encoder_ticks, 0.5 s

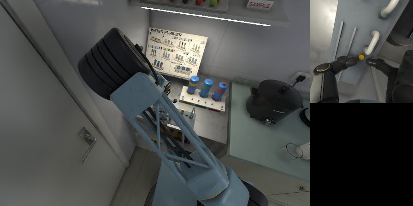R joints -70 49 -43 119 59 37 150, 520 321 841, 0 0 -100, -97 -26 0, 22, tips 0 -24 158, 30 122 159, 0 22 161, -30 124 157. Torso joints 531. Base. Camera 11 222 1673, 57 15 -81, 25 -97 0
1254,2609,1556,3400,2725,2469,3751,22,0,-24,158,30,122,159,0,22,161,-30,124,157,531,0,0,2048

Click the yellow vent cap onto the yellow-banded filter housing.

1269,2626,1580,3398,2748,2450,3734,22,0,-24,158,30,125,157,0,22,160,-30,124,158,531,0,0,2048
